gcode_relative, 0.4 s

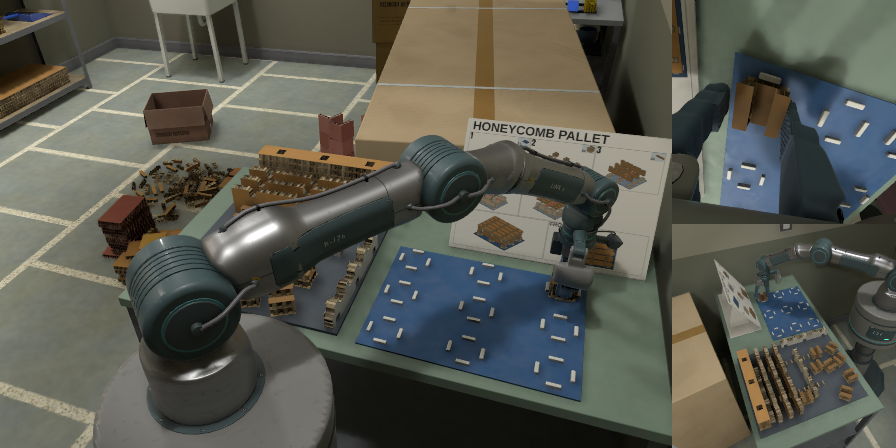R -57 -754 34, 0 0 -100, -57 82 0, 64. Base. Camera -543 114 872, 69 -43 -58, -56 -83 -5

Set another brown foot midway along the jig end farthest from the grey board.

G91 G1 X-0.1 Y1.5 Z6.8
